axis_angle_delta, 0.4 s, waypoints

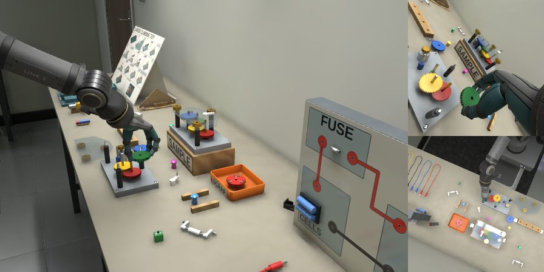R 524 -44 905, 0 0 -100, 95 31 0, 41, tips 13 11 105, 18 65 106, 3 64 105. Base. Camera 315 -887 1321, 38 84 -40, 91 -41 -1

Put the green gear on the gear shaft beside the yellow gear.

position: -1.4 9.1 0.9; rotation: 0.76 0.64 0.15 0.2; gripper: 2.6; thumb: 0.1 1.2 -0.1; index: 0.0 -0.8 -0.1; middle: 0.0 -0.5 -0.1
base: 0.0 0.0 0.0
